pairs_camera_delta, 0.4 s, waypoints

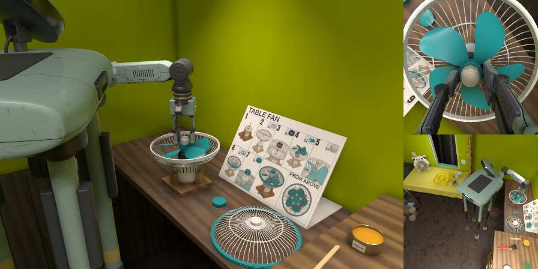R -61 12 1216, 2 92 38, -99 -4 15, 41. Base. Camera 664, -2 -92 -38

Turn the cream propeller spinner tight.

position x=+0 y=+0 z=+0 rotation rx=-0.9 ry=-50.9 rz=-20.9 | base forward=+0 left=+0 turn_left=+0.0
